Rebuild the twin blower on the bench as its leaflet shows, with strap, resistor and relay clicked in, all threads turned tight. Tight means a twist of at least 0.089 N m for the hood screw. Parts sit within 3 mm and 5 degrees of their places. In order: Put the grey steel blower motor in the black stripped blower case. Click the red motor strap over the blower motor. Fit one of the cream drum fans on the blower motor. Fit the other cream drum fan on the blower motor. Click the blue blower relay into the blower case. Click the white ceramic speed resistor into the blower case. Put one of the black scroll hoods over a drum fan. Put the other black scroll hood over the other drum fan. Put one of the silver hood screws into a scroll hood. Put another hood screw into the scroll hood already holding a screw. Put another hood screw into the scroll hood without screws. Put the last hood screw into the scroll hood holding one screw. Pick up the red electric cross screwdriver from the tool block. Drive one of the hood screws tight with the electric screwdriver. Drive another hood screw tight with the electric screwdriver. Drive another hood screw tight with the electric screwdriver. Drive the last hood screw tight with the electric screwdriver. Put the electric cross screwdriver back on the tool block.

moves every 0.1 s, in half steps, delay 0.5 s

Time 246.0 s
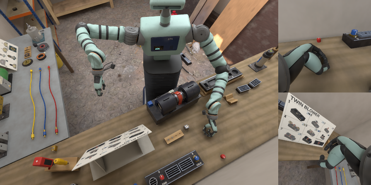C557 R438668361500600500479500402011t514523590i514556591m506536562e408625450 L596743315444574463444500583000t515467590i517458592m506464558e638700418

Lt500499499
Li500501498
L500498502500500498500i500501499
L500496502506500490500t500501500i500498500m500500501
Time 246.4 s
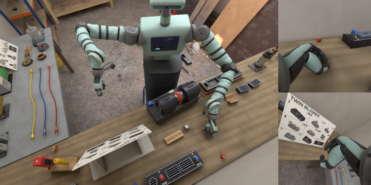C557 R438668361500600500479501402011t514523590i514556591m506536562e408625450 L596743315444574463444500583000t515467590i517458592m506464557e643690413

L498494502512502482500t500506501i499492501m500500503
L496494500516502476500t500509501i499488501m500500505
L494494500520502472500i498490500
L494494500520504468500
L494496500520504468500t500501500i499499500
